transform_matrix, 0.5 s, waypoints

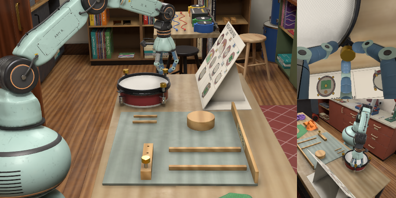R 413 -486 955, 2 -1 -100, 80 -61 2, 28, tips 0 -24 147, 18 9 145, -20 10 146. Base. Camera -1341 -509 1538, 92 5 -38, 4 -100 -3
matrix: 0.605 0.796 0.023 0.413 0.796 -0.605 -0.009 -0.486 0.007 0.023 -1.000 0.955; gripper: 0.028; thumb: 0.000 -0.024 0.147; index: 0.018 0.009 0.145; middle: -0.020 0.010 0.146
base: 0.000 0.000 0.000

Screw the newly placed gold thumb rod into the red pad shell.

matrix: -0.432 0.902 0.020 0.413 0.902 0.432 -0.007 -0.487 -0.015 0.015 -1.000 0.955; gripper: 0.026; index: 0.016 0.008 0.144; middle: -0.019 0.010 0.146
